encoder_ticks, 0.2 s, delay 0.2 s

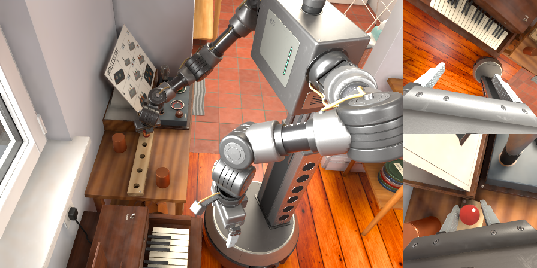R joints 33 11 -41 55 -31 -89 143, 548 -272 815, 5 -50 -87, -99 -11 0, 48. L joints -44 130 24 114 -54 15 142, 450 446 1168, 0 0 -100, 0 -100 0, 110. Torso joints 923. Base. Camera 670 821 1941, -24 -65 -73, -96 28 6
2420,2168,1587,2678,1699,1039,3681,48,1553,3530,2318,3341,1429,2223,3663,110,923,0,0,2048

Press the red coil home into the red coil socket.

2420,2167,1587,2677,1699,1040,3680,23,1552,3531,2318,3341,1429,2223,3663,110,923,0,0,2048
